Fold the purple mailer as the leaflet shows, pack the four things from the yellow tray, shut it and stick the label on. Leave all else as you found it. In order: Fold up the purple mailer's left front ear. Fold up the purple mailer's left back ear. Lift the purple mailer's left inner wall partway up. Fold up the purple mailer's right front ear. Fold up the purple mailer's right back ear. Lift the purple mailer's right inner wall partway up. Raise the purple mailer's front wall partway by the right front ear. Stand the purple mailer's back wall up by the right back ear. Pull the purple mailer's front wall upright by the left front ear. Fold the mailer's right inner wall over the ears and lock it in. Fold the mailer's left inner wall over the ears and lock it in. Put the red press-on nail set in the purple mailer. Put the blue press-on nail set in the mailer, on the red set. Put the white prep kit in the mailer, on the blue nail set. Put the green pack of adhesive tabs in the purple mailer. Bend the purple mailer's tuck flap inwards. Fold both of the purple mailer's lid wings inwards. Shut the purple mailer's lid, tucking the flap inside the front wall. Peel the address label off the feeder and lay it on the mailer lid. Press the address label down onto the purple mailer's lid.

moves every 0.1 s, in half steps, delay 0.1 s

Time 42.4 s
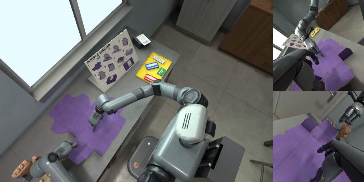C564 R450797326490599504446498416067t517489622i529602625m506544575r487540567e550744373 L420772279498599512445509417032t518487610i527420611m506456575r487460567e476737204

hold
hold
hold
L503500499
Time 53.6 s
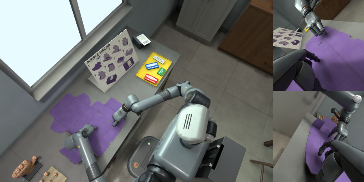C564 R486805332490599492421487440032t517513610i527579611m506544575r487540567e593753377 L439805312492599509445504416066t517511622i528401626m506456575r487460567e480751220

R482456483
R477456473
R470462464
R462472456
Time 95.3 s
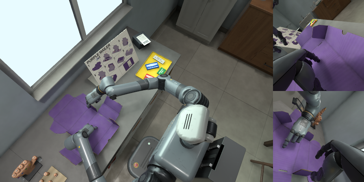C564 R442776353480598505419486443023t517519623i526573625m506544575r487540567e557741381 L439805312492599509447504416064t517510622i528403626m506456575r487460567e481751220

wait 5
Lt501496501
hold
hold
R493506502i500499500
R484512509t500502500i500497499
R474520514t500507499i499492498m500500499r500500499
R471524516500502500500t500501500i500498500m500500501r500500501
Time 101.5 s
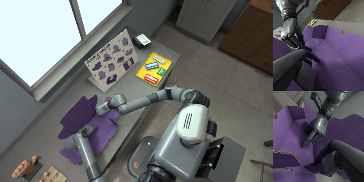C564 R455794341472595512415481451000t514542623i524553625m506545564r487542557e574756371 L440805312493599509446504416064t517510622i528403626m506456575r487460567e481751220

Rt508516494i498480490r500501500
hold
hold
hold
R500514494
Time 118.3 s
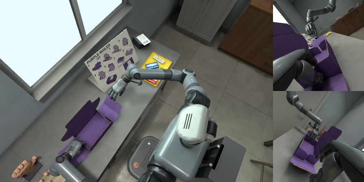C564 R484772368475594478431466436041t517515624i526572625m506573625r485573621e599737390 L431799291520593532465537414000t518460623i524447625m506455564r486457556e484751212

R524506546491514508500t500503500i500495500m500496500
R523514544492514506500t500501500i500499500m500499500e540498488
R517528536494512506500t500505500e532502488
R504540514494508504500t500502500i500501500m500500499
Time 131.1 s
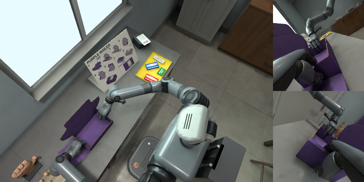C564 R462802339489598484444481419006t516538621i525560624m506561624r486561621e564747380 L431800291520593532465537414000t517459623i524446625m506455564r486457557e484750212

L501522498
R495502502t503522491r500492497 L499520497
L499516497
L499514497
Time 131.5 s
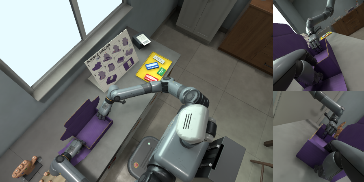C564 R462802339489598484444481419006t516538621i525560624m506561624r486561621e565747380 L431799291520593531465536414000t517459623i524447625m506455564r486457557e484750212

L498512499
hold
L501512498
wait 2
Rt503515495i499484494m500494497r500495498
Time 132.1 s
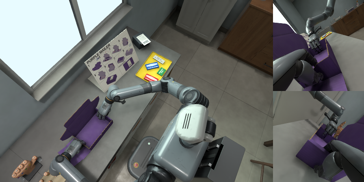C564 R462802339489598484444481419006t516537621i525560624m506561624r486561621e564746380 L431799291521593531465536414000t517460623i524447625m506455564r486457556e483750212

Rt502508498i499488496m500496498r500496499
R498504499506500496500t501504499i499490496m500497498r500497499
R496508499511500491500t501503500i500492497m500498499
R497508497517500489500t501502500i500494498r500495498
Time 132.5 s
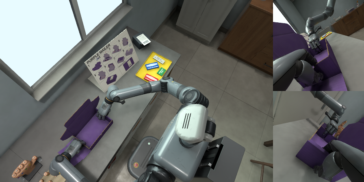C564 R461803339492599488444486418008t516535622i525560624m506561623r486561621e563746380 L431800291521593530466536413000t517459623i524446625m506455564r486457556e483750212

R499512497517502487500t501502500i500495499m500499500
R498514499517502487500t501502500i500496499r500497499
R498516499517500487500i500497499m500501500r500498500
R501518498517500487500t501502499i500498499r500499500
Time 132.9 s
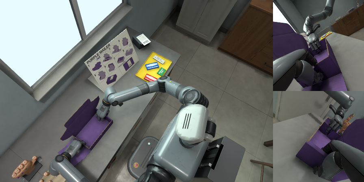C564 R461804339501600501443501418010t517533623i525559624m506560623r486559620e558743379 L431800291522593530466536413000t517459623i524446625m506455564r486457556e483750213

R501516498517500487500t500502499
R500512500m500501501
hold
Ri500499500
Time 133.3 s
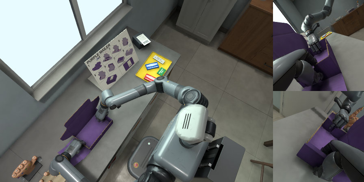C564 R461804338506599508443510418012t517532623i525559624m506562624r486559620e554742378 L431800291522593530466536413000t517459623i524446625m506455564r486457556e483750213

hold
Rt500506499i500497500m500499500
R501508503t502516495i499492497m500496498r500498499
R502506501t503527489i499486494m500493497r500496499
Rt504530487i499483493m500493497
Rm500494498r500496499
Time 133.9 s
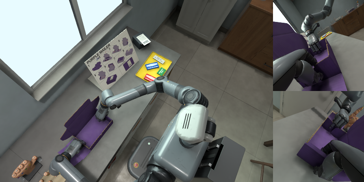C564 R461805339506599509443511418006t516535622i524557623m506558623r486558620e555742378 L431800291522593530466536413000t517459623i524446625m506455564r486457556e483750213

R500504500497500501500r500495498
R500502500494498504500i499484493m500494498
R500502500489498509500
R502500501483500511500
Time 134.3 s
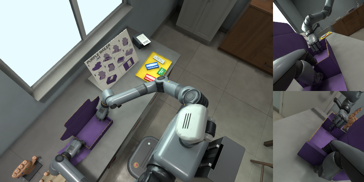C564 R461805339504600506444507418004t516536622i524556623m506557623r486557620e557743379 L431800291522593530466536413000t517459623i524446625m506455564r486457556e483750213

R501500503481500513500
R501498503481500513500
R501498503481500513500
R502498505481502513500
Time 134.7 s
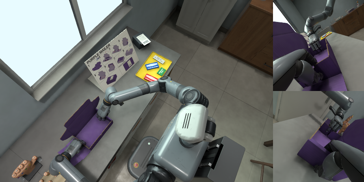C564 R462804339495599491444490418003t516537621i524557624m506558623r486558620e562746379 L431800291522593530466536413000t517459623i524446625m506455564r486457556e483750213

R501500504483502511500t504524489i499483492
R499500504489500509500
R499500502494500504500t504523490m500492496r500493497
hold
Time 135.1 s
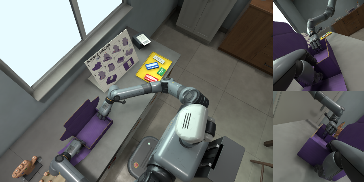C564 R462804339488597481445477420003t516538621i524558624m506558624r486559621e565747379 L431800291522593530466536413000t517459623i524446625m506455564r486457556e483750213

hold
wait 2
R503498499497500501500
hold
hold
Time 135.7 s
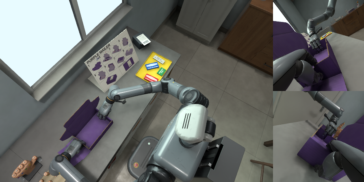C564 R462804339488597481445477420003t516538621i524558624m506558624r486559621e566748379 L431800291522593530466536413000t517459623i524446625m506455564r486457556e483750213

hold
Rt503516495i499486495m500494497r500497499
R500500500500500500500t502509498i499490496m500496498r500498499
R498500499506500496500t501505499i500492497m500497498
R497500497513502492500t501503499i500493497m500498498r500496499
R497502497517502489500t501502500i500495498r500497499
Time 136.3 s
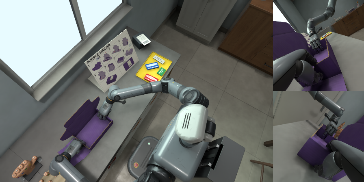C564 R462804339490598484444482419005t517537622i525558624m506559624r486559621e564746379 L431800291522593530466536413000t517459623i524446625m506455564r486457556e483750213

R497504497517500489500t501501500i500496499m500499499
R497504497519500487500i500497499e475482504
R498504499519500487500i500496499
R496504499519500487500t500502500m500499500
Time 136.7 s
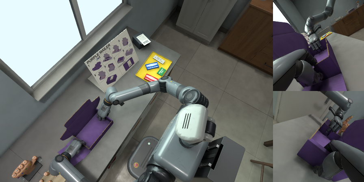C564 R462804339499600498443498418007t517535623i525558624m506559623r486558621e559743380 L431800291522593530466536413000t517459623i524446625m506455564r486457556e483750213

R496506499517500489500i500497499r500499500
R498504499511500493500t500502500
Ri500497499
hold
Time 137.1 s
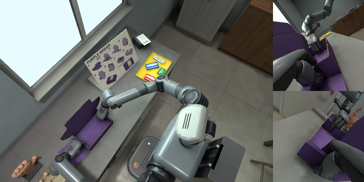C564 R462804338505600508443510418008t517534623i524558624m506559623r486558621e555742379 L431800291522593530466536413000t517459623i524446625m506455564r486457556e483750213

Rr500499500
Rt500506499i500495499m500498500r500498499
R499504502t501516494i499489496m500495498r500496499
R499502502t503527488i499483493m500492496r500495498
Rt504530486i499482492m500492496r500495498
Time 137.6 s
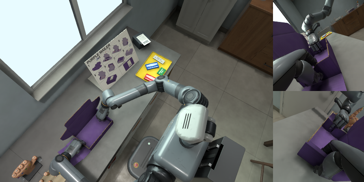C564 R462804339505600508443510418004t516536623i524557624m506557623r487557620e555742379 L431800291522593530466536413000t517459623i524446625m506455564r486457556e483750213

Ri498481492m500491496r500495498
R499500502497500501500
R501500503492500504500
R502500505486500510500m500492496
R502500507480500514500
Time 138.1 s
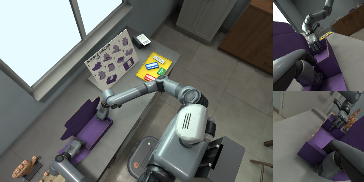C564 R462804339503600504443505418003t516537623i524556624m506557623r487557620e558743380 L431800291522593530466536413000t517459623i524446625m506455564r486457556e483750213

R502498507478500516500
R502498507478502516500
R502498507477502518500
R502498505478500516500
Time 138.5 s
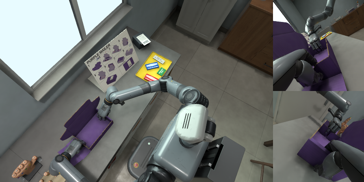C564 R462804339492599488444486419003t516538622i524557625m506558624r486558621e565746380 L431800291522593530466536413000t517459623i524446625m506455564r486457556e483750213

R501500504486500510500
Rt504526488i498479490m500490495r500492497
hold
hold
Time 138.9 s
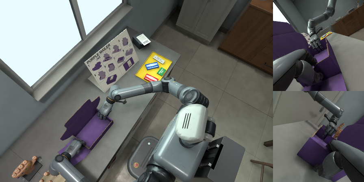C564 R463804339487597481445477420003t516538622i524557625m506558624r486558621e566747380 L431800291522593530466536413000t517459623i524446625m506455564r486457556e483750213

R497500501500500500500t504522491i499482492r500493497
R497506501503500497500t503520492i499484493m500492496
R498508499508500494500t503518493i499485493
R498510499511502491500t503516494r500494498
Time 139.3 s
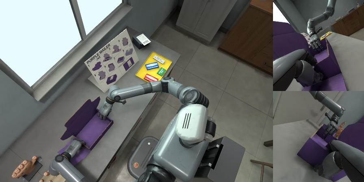C564 R462804339490598485444481419003t516538622i524557625m506558624r486558621e565746380 L431800291522593530466536413000t517459623i524446625m506455564r486457556e483750213

R498512499514502490500m500493496
R498514499514500490500t502515495i499486494m500493497
R497514501514500490500t502515495r500495498
R499514502514502490500t502515495i499487495
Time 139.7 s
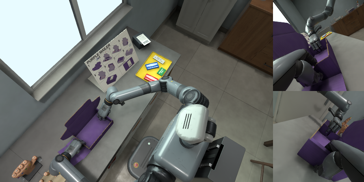C564 R462805339496600495443494418004t516537622i524557624m506557623r487557621e561744380 L431800291522593530466536413000t517459623i524446625m506455564r486457556e483750213

R499516502510502491500m500495498
R501516504504500495500
Ri499488495r500497499
Rr500497499
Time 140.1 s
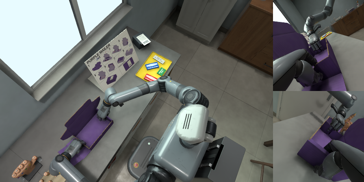C564 R462805339499600499443499418004t516536623i524556624m506557623r487557620e559744380 L431800291522593530466536413000t517459623i524446625m506455564r486457556e483750213

hold
Lt504487495
hold
R502516505503502503500
R505516504506500515500
R505516504509500524500
R507518504510500527500
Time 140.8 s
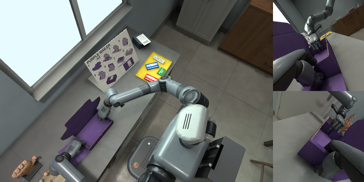C564 R462805339491600501444496418004t516536623i524556624m506557623r487557621e564745381 L431800291521593530466536413000t517459623i524446625m506455564r486457556e483750213

R507518504510498527500
R507518504510498527500
R507518504510498527500
R505520504511498525500
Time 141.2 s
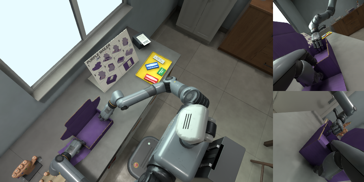C564 R463804338470595507446489417004t516536623i524556624m506557623r487557621e573748381 L431800291521593530466536413000t517459623i524446625m506455564r486457556e483750213

R504520506512498521500
R504520506511498518500i499490496
R504520506509496518500
R504520506507496515500
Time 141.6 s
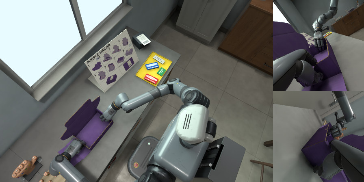C564 R463804338455589511449485415004t516535623i524556623m506557623r487557621e579751379 L431800291521593530466536413000t517459623i524446625m506455564r486457556e483750213

R504520506508498509500
hold
R504520506505500504500
Rt502519493i499490497m500497499r500497499
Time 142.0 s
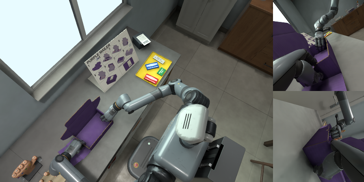C564 R463804338451586512451484414004t517535623i524556624m506557623r487557621e580751379 L431800291522593530466536413000t517459623i524446625m506455564r486457556e483750213

hold
R502522505
R502528505
R502532505
hold
